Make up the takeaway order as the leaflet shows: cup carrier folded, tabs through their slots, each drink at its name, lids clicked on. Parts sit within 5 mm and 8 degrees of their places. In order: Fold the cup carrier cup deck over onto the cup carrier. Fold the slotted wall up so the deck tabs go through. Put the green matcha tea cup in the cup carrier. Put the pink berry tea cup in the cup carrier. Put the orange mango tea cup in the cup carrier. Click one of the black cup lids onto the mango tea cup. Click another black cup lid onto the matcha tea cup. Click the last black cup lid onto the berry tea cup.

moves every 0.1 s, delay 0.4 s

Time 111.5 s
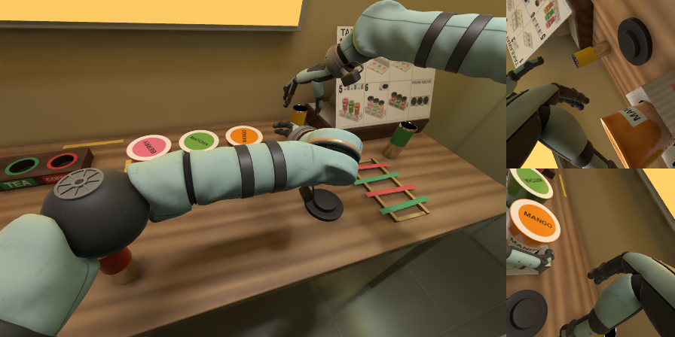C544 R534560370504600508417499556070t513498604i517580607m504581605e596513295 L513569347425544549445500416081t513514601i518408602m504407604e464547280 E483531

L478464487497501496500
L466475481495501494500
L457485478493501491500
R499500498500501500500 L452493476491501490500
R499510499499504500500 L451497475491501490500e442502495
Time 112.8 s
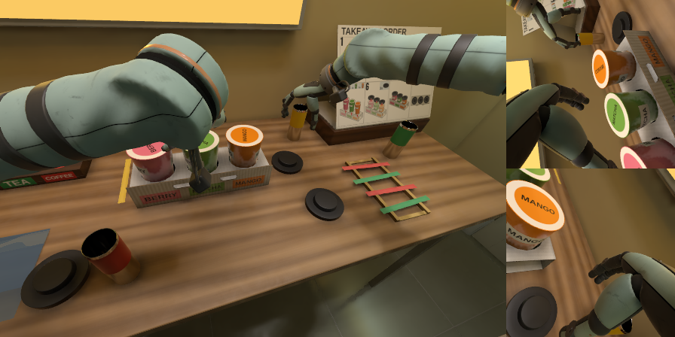C544 R535570370503600505425499566072t513497604i517581605m504582605e597515296 L474555327446574539440498420081t513514601i518408602m504407604e415540276 E483531

R499524500499508501500 L456505468489502488500e460515455
R500514499 L457505467490501488500e464515451
R500503498500501500500 L459507466490501488500e469515449
L459507466489502488500e474513446
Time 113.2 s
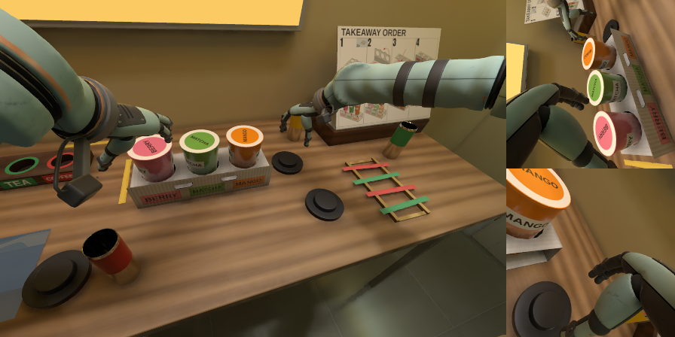C544 R535583370501600502434500575072t513497604i517581605m504582605e595517298 L455556314461587530437498422081t513514601i518408602m504407604e393545262 E483531

L459507466489502488500e479512445
L459507466489502487500
L462508469490502488500
L477504480494501493500
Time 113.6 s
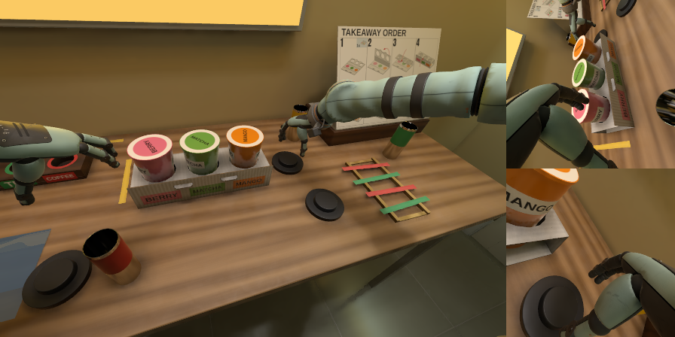C544 R535590370500600500440500580072t513497604i517581605m504582605e594518300 L438559300479596517434499425081t513514601i518408602m504407604e378552241 E483531

L492501493497500498500
L499499499
hold
R501499499
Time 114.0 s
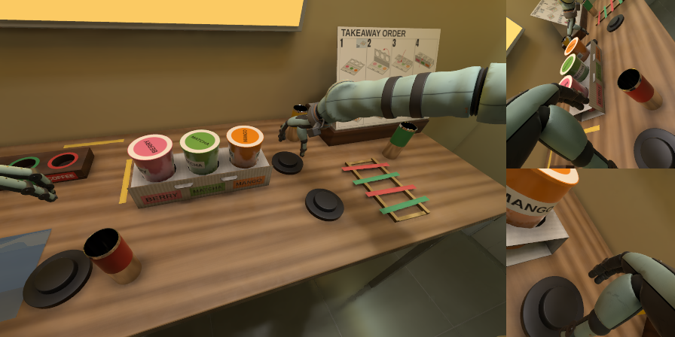C544 R535590371500600500440500580072t513497604i517581605m504582605e594518300 L421563286498600503431501427081t513514601i518408602m504407604e370556217 E483531

hold
L501499498
hold
hold
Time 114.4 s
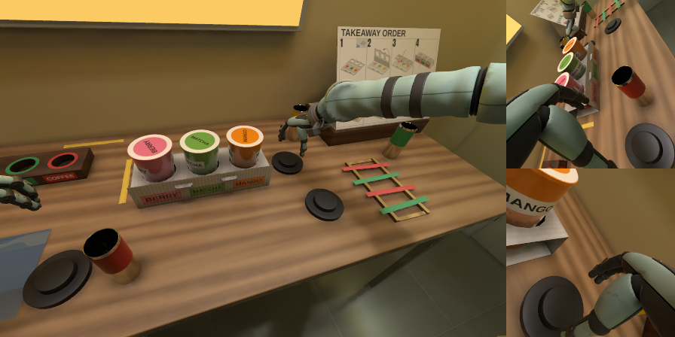C544 R534590371501600500440500580072t513497604i517581605m504582605e593518300 L419563284500600500431500427081t513514601i518408602m504407604e370555214 E483531

R500510498t500504500i500496500m500497500
R500521497t500504501i500497501m500499501
R500521497t500510501i500493501m500496500
R500515497t500502500i500499500m500499500
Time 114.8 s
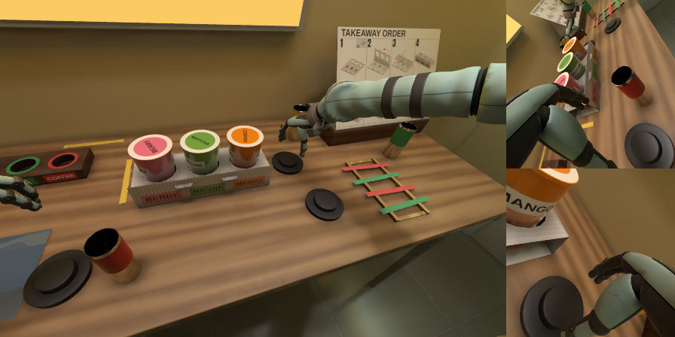C544 R535590371501600500440500580072t513497604i517581605m504582605e594518300 L419564284500600500431500427081t513514601i518408602m504407604e370555214 E483531

R501511498t500507500i500495500m500497500e500510504
R500508499t500497499i501501499m500499500e502513504
R501505499e500508503
Rt500496500
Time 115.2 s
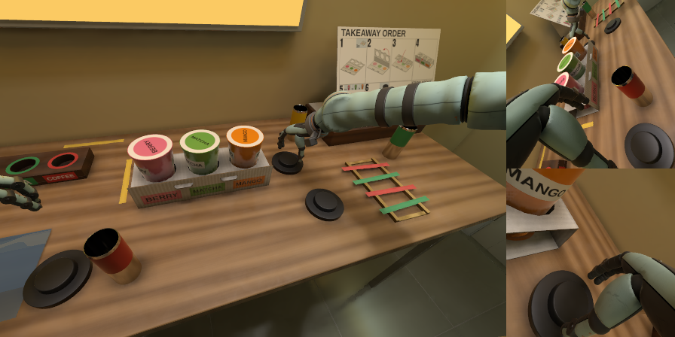C544 R534597370501600500440500580064t513502605i517577606m504580606e593520302 L419564284500600500431500427081t513514601i518408602m504407604e370555214 E483531

hold
hold
hold
hold
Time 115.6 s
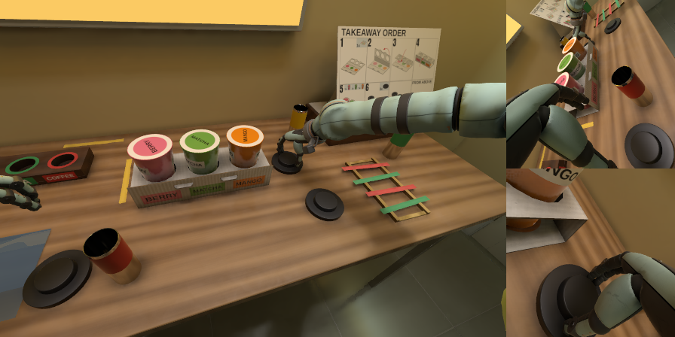C544 R535601370501600500440500580061t513503604i518576605m504577605e593523303 L419563284500600500431500427081t513514601i518408602m504407604e370555214 E483531

hold
R501499498
hold
R501499499
hold
Rm500499500
Rt500504500i500493501m500495500
hold
